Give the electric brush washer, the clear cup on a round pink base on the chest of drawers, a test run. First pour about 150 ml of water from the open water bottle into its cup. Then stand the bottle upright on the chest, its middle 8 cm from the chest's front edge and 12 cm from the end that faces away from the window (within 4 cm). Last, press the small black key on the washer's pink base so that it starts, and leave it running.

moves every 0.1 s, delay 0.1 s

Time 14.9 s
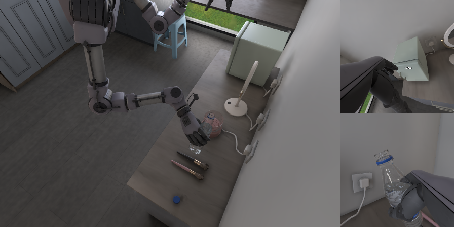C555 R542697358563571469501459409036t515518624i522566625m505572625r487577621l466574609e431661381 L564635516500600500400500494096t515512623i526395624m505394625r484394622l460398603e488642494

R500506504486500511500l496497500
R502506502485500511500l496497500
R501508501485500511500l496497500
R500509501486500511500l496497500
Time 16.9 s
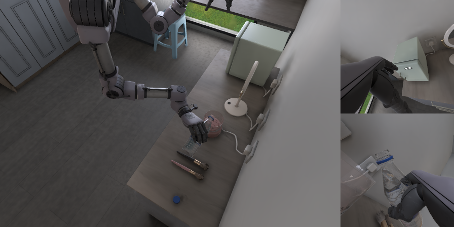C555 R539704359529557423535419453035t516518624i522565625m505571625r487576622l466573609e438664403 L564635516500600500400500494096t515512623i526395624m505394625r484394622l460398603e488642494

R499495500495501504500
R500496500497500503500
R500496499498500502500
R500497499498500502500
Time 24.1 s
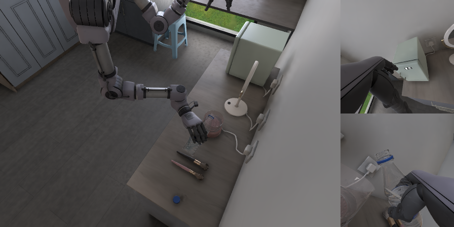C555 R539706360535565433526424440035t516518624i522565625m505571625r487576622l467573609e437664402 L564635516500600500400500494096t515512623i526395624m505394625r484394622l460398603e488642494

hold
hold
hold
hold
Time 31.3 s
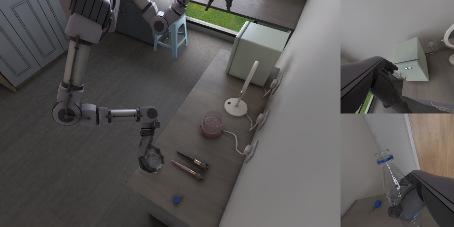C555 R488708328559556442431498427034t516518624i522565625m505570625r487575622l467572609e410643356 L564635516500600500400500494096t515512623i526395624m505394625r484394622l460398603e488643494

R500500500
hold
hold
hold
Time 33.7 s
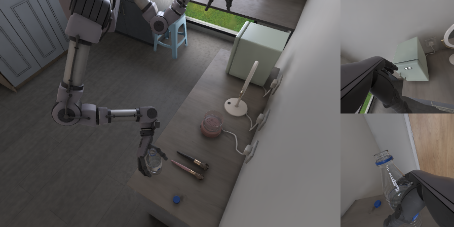C555 R488708328559556442431498427087t515495624i525597625m505597625r485598622l462595606e410643356 L564635516500600500400500494096t515512623i526395624m505394625r484394622l460398603e488642494

hold
hold
hold
R500500501
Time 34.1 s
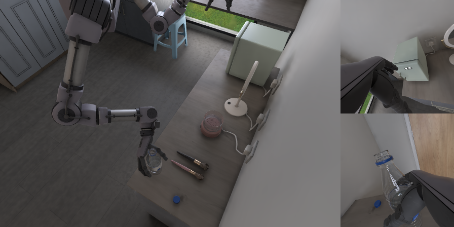C555 R488708328559556442431498427086t515496624i525597625m505597625r485597622l462596606e410643356 L564635516500600500400500494096t515512623i526395624m505394625r484394622l460398603e488642494

hold
hold
hold
hold
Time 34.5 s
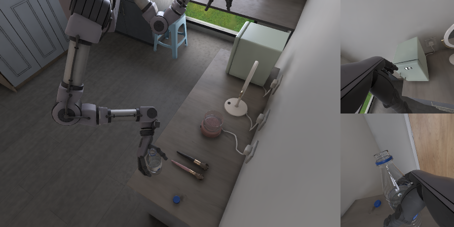C555 R488708328559556442431498427086t515496624i525597625m505597625r485597622l462596606e410643356 L564635516500600500400500494096t515512623i526395624m505394625r484394622l460398603e488642494

hold
hold
hold
R495495505
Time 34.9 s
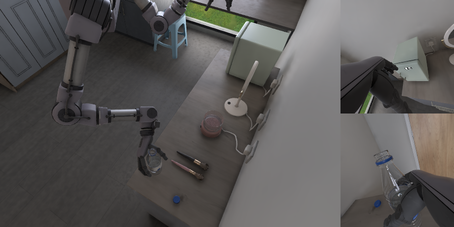C555 R488708328559556442431498427086t515496624i525597625m505597625r485597622l462596606e410643356 L564635516500600500400500494096t515512623i526395624m505394625r484394622l460398603e488642494

R488490511
R480483519
R475477524
R471473528
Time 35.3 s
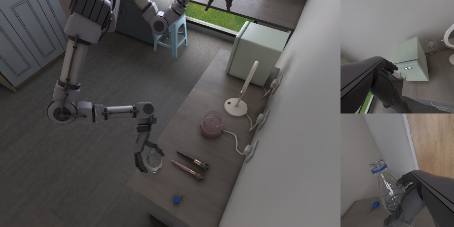C555 R483703332559556442431498427086t515496624i525597625m505597625r485597622l462596606e405641357 L564635516500600500400500494096t515512623i526395624m505394625r484394622l460398603e488642494

R471473531
R483481529497496501500
R497490527493491503500
R509498523490488505500
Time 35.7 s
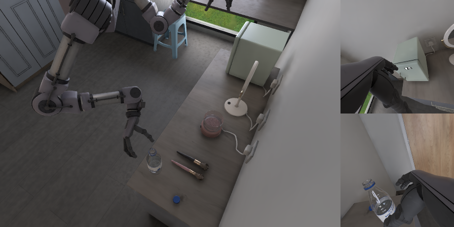C555 R473693344560556443433496426086t515496624i525597625m505597625r485597622l462596606e392637365 L564635516500600500400500494096t515512623i526395624m505394625r484394622l460398603e488642494

R516504519489487506500
R520507516489487506500
R521508516489486506500
R521508517489486506500
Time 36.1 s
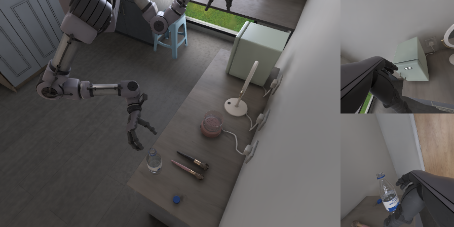C555 R478694353565553446448480417086t515496624i525597625m505597625r485597622l462596606e387642387 L564635516500600500400500494096t515512623i526395624m505394625r484394622l460398603e488642494

R521508516489486506500
R521508516489486506500
R520508516489486505500
R520508516490487506500
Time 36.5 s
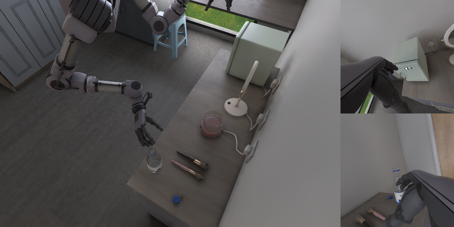C555 R488697360571551452469461413086t515496624i525597625m505597625r485597622l462596606e389646400 L564635516500600500400500494096t515512623i526395624m505394625r484394622l460398603e488642494

R520507516490487506500
R521507516490486506500
R520508516490486506500
R521508516489487506500
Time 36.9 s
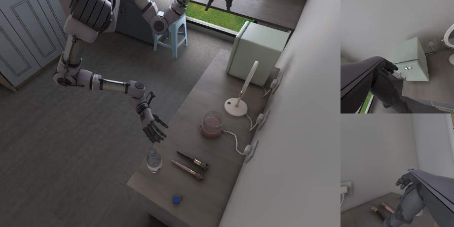C555 R496700367576550459490446416086t515496624i525597625m505597625r485597622l462596606e392648407 L564635516500600500400500494096t515512623i526395624m505394625r484394622l460398603e488642494

R520507516490487506500
R521507516490486506500
R519507514490487506500
R521507515489487506500
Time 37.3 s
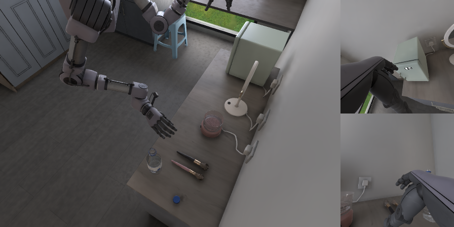C555 R505704375579552466511434426086t515496624i525597625m505597625r485597622l462596606e396651410 L564635516500600500400500494096t515512623i526395624m505394625r484394622l460398603e488642494

R520507516490487506500
R520507516490486506500
R520507515490486506500
R520506514490487505500
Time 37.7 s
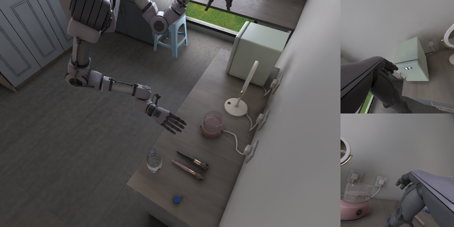C555 R514707382580554473531425442086t515496624i525597625m505597625r485597622l462596606e401653411 L564635516500600500400500494096t515512623i526395624m505394625r484394622l460398603e488642494

R518505513491489505500
R513504510494492504500
R509503507496494503500
hold
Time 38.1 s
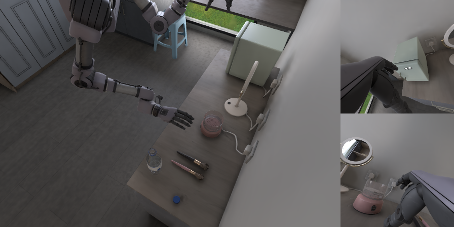C555 R522709388580557479545421458086t515496624i525597625m505597625r485597622l462596606e405656411 L564635516500600500400500494096t515512623i526395624m505394625r484394622l460398603e488642494

R501500501499499500500
hold
R500500500
hold
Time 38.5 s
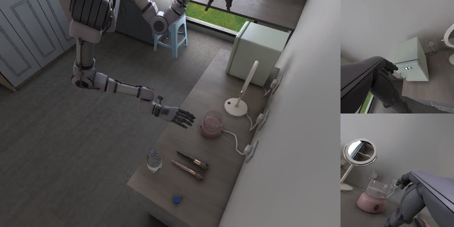C555 R523710388579557480547421461086t515496624i525597625m505597625r485597622l462596606e406656411 L564635516500600500400500494096t515512623i526395624m505394625r484394622l460398603e488642494

hold
hold
hold
Rt511507502i501505499m500503500
